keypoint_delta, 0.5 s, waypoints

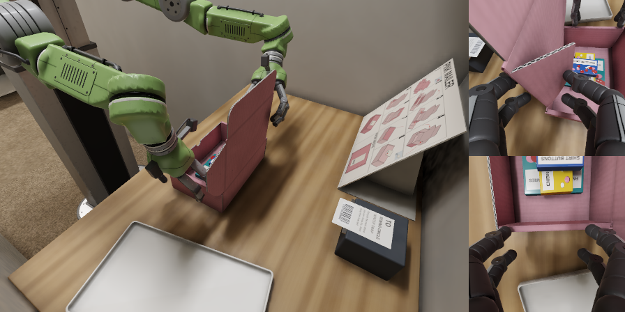R -105 434 375, 13 97 22, 86 0 -51, 96, tips 19 -54 147, 18 58 146, -18 52 147, -18 -52 147. L 87 364 542, -15 64 -76, -93 17 32, 42, tips 18 28 147, 18 -30 146, -18 -30 147, -18 29 146. Base. Camera 1318, 2 68 73, 100 -3 0

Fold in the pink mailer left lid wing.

R499509502512500490481502508t500506501i500489501m500495500r500506500 L501508486497489493485494496t500502500i500509500m500509500r500491500 B500499500
